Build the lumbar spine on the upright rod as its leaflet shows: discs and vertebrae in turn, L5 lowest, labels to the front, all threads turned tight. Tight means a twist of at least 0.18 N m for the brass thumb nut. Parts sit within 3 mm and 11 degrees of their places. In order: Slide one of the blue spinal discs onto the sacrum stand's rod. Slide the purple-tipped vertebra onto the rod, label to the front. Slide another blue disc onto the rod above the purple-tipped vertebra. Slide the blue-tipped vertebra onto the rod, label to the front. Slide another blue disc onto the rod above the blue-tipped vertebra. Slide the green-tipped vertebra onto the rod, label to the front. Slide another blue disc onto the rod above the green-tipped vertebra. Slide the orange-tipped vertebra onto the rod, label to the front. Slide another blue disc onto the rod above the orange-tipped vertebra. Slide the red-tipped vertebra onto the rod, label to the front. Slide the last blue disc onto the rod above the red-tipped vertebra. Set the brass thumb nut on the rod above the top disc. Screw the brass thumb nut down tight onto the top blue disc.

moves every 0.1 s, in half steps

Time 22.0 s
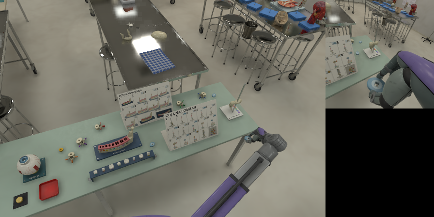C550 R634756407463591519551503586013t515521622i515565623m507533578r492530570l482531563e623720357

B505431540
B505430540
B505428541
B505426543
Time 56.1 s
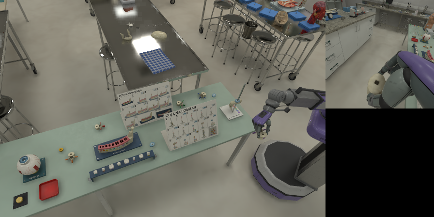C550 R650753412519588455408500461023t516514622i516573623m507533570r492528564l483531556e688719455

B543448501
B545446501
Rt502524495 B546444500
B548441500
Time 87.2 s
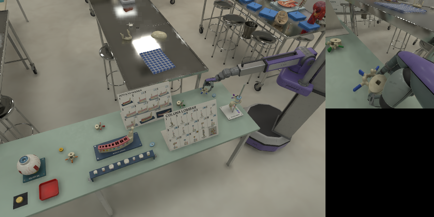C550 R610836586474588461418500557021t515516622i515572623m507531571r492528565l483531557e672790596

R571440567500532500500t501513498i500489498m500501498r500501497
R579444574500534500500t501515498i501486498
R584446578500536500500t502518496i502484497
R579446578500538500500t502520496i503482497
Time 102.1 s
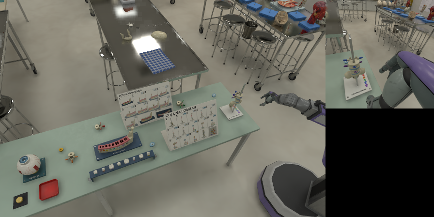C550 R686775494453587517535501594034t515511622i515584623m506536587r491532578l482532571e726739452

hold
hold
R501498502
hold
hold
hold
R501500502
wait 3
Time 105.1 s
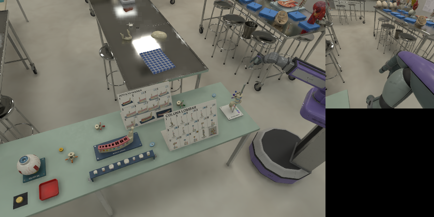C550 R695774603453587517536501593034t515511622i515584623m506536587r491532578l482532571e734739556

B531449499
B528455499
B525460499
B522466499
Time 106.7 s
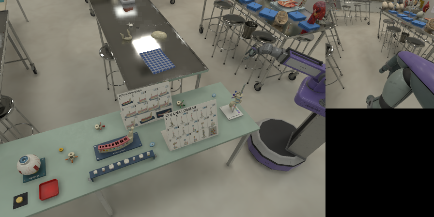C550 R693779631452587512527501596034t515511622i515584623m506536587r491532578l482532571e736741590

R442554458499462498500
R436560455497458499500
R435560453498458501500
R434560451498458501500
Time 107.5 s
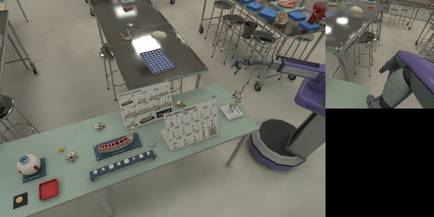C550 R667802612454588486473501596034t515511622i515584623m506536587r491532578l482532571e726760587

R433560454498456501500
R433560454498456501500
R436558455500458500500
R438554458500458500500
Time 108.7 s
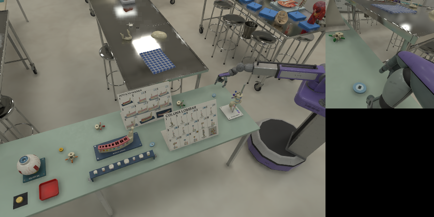C550 R638828591479589459413502549034t515511622i515584623m506536587r491532578l482532571e700781594

R490506494
R499502498500496500500
R503498501
hold
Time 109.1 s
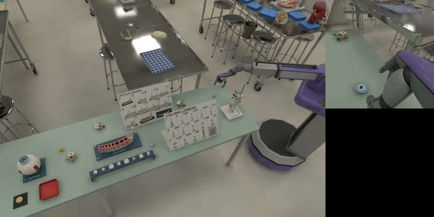C550 R638829591480589458412502547034t515511622i515584623m506536587r491532578l482532571e698782595

hold
R496510493
R488524481500498500500
R476546467
R468562460500498500500
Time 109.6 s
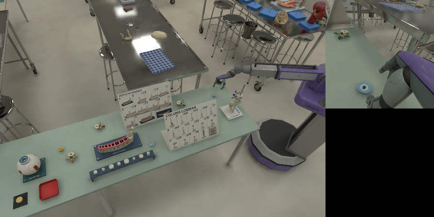C550 R635834588481589458411503546034t515511622i515584623m506536587r491532578l482532571e695786593

R471570461500498500500
R477566469
R489552483
R496538493
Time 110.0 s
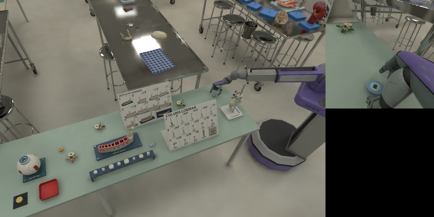C550 R630846582481589458411503545034t515511622i515584623m506536587r491532578l482532571e690797588

R502522499
R503510501
hold
hold
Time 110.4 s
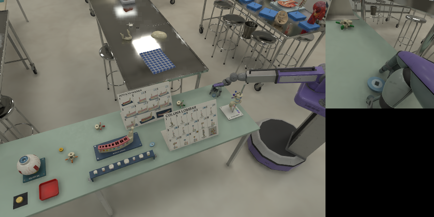C550 R630850581481589458411503545034t515511622i515584623m506536587r491532578l482532571e690800588

hold
Rt500502500i500497500
R504496503t500504500i500496500
Ri500496500
Ri500495500
Rt500502500i500494500
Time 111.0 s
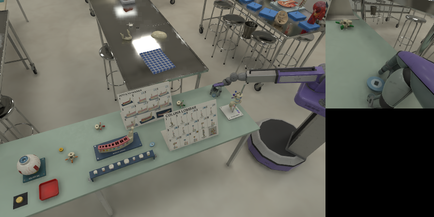C550 R630850582481589458411503545029t516514622i515580623m506536587r491532578l482532571e690800588

hold
Rt500502500i500495500
Rt500503500i500495500
Ri500495500
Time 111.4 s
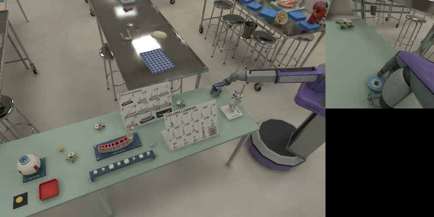C550 R630850582481589458411503545022t515517622i515572623m506536587r491532578l482532571e690800588

Rt500503500i500495500
Rt500503500i500495500
Rt500504500i500495499
Rt499504500i500494499
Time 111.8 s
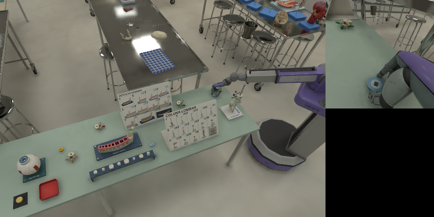C550 R630850582481589458411503545016t516520622i515566623m506536587r491532578l482532571e690800588

Rt499504500
Rt500503499i500499500m500500499
Rt501507498i501495499m500499496r500499496l501500497
Rm500498496l502499496
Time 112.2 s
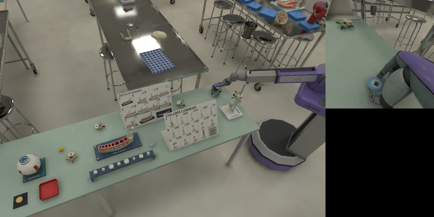C550 R630850582481589458411503545014t515522621i515566623m506536585r492531577l482532569e690800588

Rt501507499i501493499m500498496r500499496
Rt500506499m500498496r500499496l502500496
Rm501498496r500499496l502499496
Rm501499496r500499496
Rm500499496r500499496l501500497
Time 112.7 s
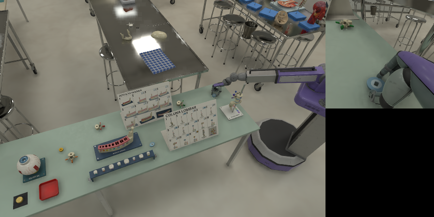C550 R630850582481589458411503545013t515522621i515566623m507533579r492530572l484530563e690800588

Rm500499496r500499496
R502494499m500499496r500499496l500500498
R502488499m500499496r500499496l500500498
R504472498
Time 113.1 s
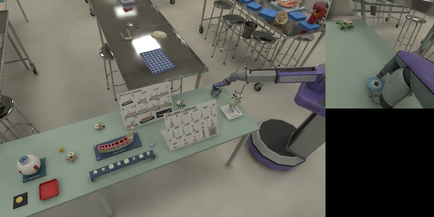C550 R630849581481589458411503545012t515522621i515566623m507532575r492528568l483530560e690800588

R506450499
R511428492500502500500
R523410484500508500500t501506499m500501499r500501498
R534400474500512500500
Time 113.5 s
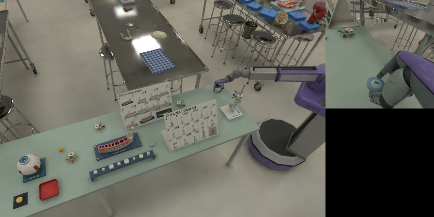C550 R633835579480589459412503548012t515522622i515566623m507533573r492529567l483530559e693789586

R543396466500514500500
R547396460500516500500
R549396459498518501500r499500497
R549396459498518501500
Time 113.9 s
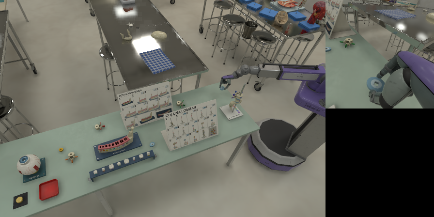C550 R640818573476589461417503556013t516522622i515566623m507533573r492529567l483530559e702773577

R549396459500516500500
R550394458500516500500
R550394458500518500500
R549396456500520500500
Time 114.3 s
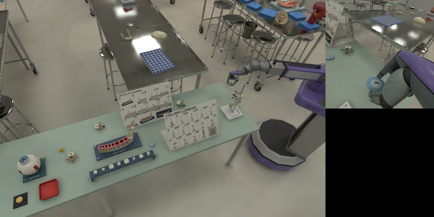C550 R649798565471589464424502565013t516522622i515566623m507533573r492529566l483530558e712757567

R550400454500522500500
R551402451499526498500
R554404447499530498500
R553404445500532500500
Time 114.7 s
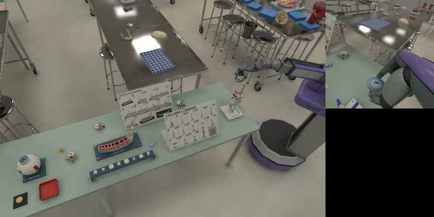C550 R660778555465589470439503579013t516522622i515566623m507533573r492529566l483530558e721741554

R554404443500532500500
R552406444500530500500
R549412447499530498500
R542426455499526498500
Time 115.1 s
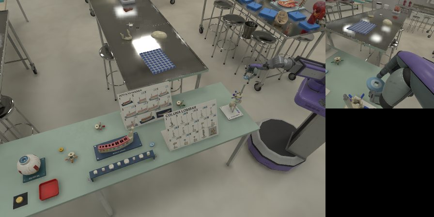C550 R669760545459589478456502590013t516522622i515566623m507533573r492529566l483530558e727728540

R531444468499518498500
R518466482500510500500
hold
hold
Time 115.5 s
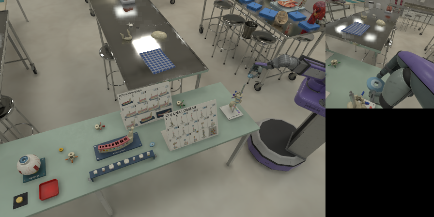C550 R672755542458588481462502593013t516522622i515566623m507533573r492529566l483530558e729721533

hold
hold
R495500491
R485502481
R470506464500498500500
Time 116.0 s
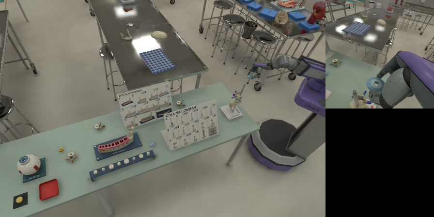C550 R670755539458589480462502592013t516522622i515566623m507533573r492529566l483530558e728721532

R460510453498496501500
R460514453498496501500
R470516464498496501500
R483514480
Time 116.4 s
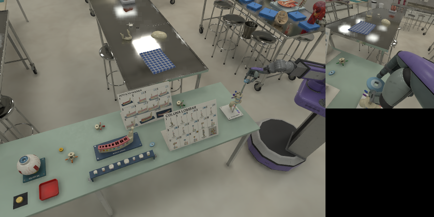C550 R663758531458588479460503591013t516522622i515566623m507533573r492529566l483530558e721723525

R495510494
hold
hold
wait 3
R501502502
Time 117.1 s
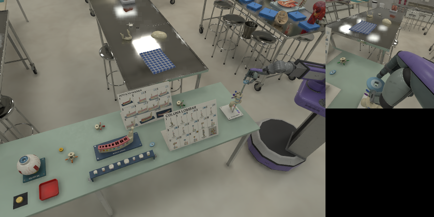C550 R662759530458588478459503591013t516522622i515566623m507533573r492529566l483530558e720724525

R501506502
R501510502
R504514503
R504518503
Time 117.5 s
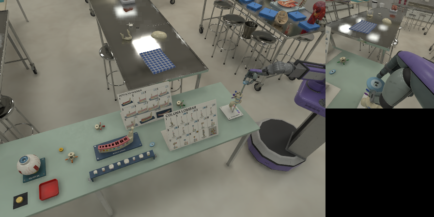C550 R662761530458588478459503591013t516522622i515566623m507533573r492529566l483530558e720726525

R503524501
R501534502
R501546502
R501560502
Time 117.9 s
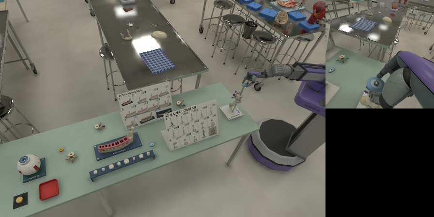C550 R662768531458588478459503591012t516522622i515566623m507533573r492529566l483530558e721731525

R503574501
R503582501
R503584501
R503578501
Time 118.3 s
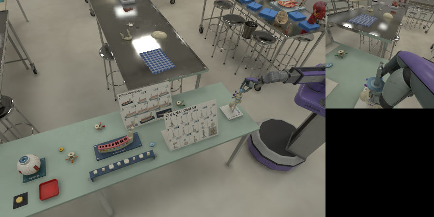C550 R662781530458588479459503591012t516522622i515566623m507533573r492529566l483530558e721744525

R503564501
R504542503
R503522501t500504499i501495499r500500499
R503508501t500501500i500498500l501500500
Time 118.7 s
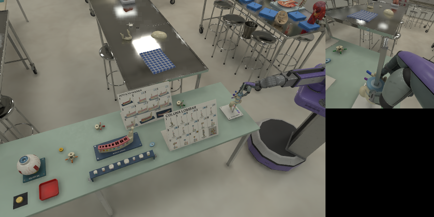C550 R662793530458588478459503591012t516522622i516566623m507533573r492529566l483530558e722752525

R501502502t500499500i500501500r500500499l499500500
R501500502r499500500l500500501
Rt500499500i500501500r499500500l500500501
Rt500499500i500501500r500501500l501500500
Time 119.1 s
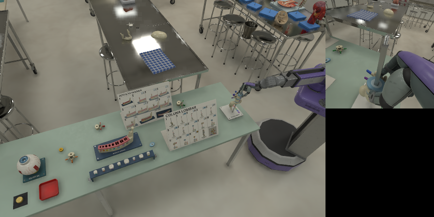C550 R662793530458588478459503591015t516520622i515568623m507533573r491529566l482530559e722753525

Rt500497500i500503500r500500499
Rt500494500i500509500m500501503r500500503l501500502
Rt500493500i500511500m500502505r500502505l500501505
Rt500496500m500502509r500501506
Rt499499500m500501506r500502505l500502509
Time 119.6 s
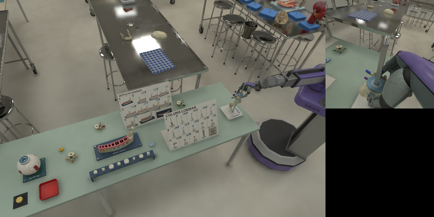C550 R662793530458588478459503591027t516514622i516578623m507535578r492530571l482531562e722753525

R503494501i499502500
R504484503m499501503r500501503l500500505
R512468505r500500503l500501504
R526454511m500501503l500501502
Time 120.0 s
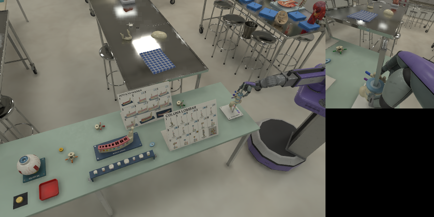C550 R663792531458588478459503591028t515515622i515580623m506535582r492531575l482532568e722750525

R543448505500502500500m500501503r499500502l500501502
R559448487500506500500
R559460458500508500500t500495500i500506499
R550470427t500491500i500509499m500500502
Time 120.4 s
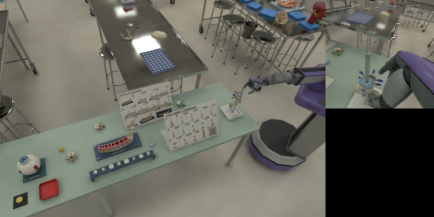C550 R672782528457588480462503592029t515514622i515581623m506536585r491531578l481532570e731743523

R521478406501498502500t500490500i500510499
R488482396501486502500
R460484392501474502500
R443484394499464503500
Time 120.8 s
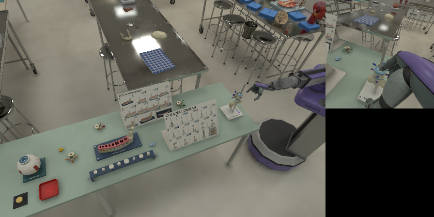C550 R672778510458588478456502590044t515504622i515591622m506536587r491531578l481532570e730741509

R436484398499462503500
R438486402500462504500
R445488416499468503500
R461490439497476504500
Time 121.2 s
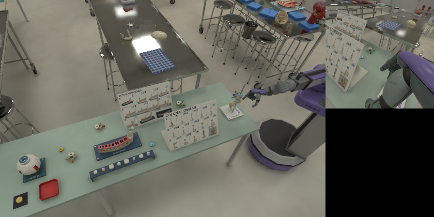C550 R660776491463588469436500577044t515504622i515591622m506536587r491531578l481532570e721739499

R477492465497484504500
hold
hold
R501498502
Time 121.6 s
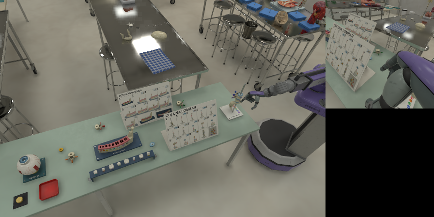C550 R657775486464587466431500573044t515504622i515591622m506536587r491531578l481532570e718738498

hold
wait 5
B502500500
B508499500
R500498504 B516498500
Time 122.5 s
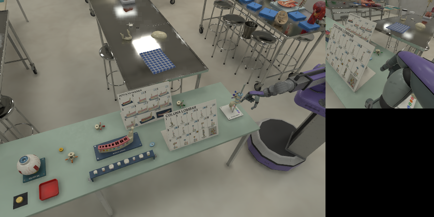C550 R657775486464587466431500573044t515504622i515591622m506536587r491531578l481532570e717738499

B525497500
R498500505 B533496501
B541496501
B549495501
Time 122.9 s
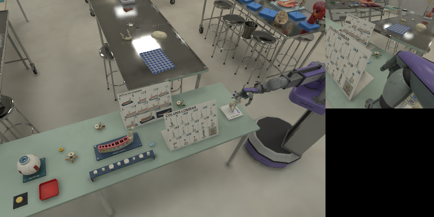C550 R647775495464587466431500572044t515504622i515591622m506536587r491531578l481532570e708738507

B555494501
B560493501
B564493500
B567493500
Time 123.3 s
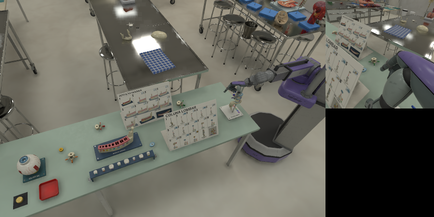C550 R629775512464587466431500572044t515504622i515591622m506536587r491531578l481532570e690738524

B570493501
B571492501
B570492501
B568493501
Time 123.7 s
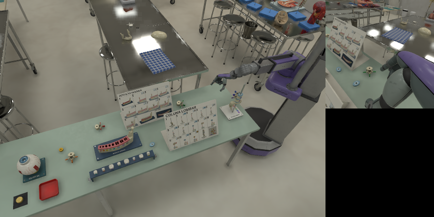C550 R608775531464587466431500572044t515504622i515591622m506536587r491531578l481532570e669738543

B566493501
B561494501
B556494501
B550495500
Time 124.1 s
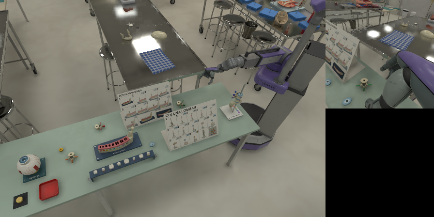C550 R588775548464587465431500572044t515504622i515591622m506536587r491531578l481532570e650738560

B545495500
B537496501
B528497501
B520498500
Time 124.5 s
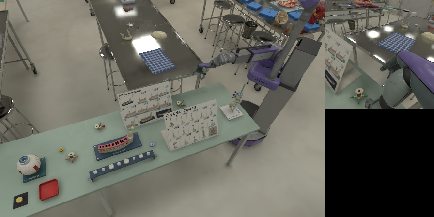C550 R578775558464587465430500572044t515504622i515591622m506536587r491531578l481532570e638738571

B511499500
hold
hold
hold
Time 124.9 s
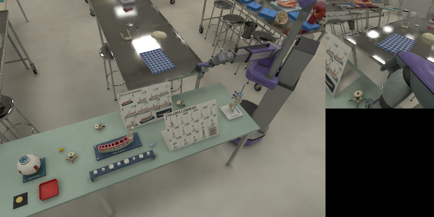C550 R575775560464587465430500572044t515504622i515591622m506536587r491531578l481532570e636738573

hold
R496514502
R492534502
R484564499
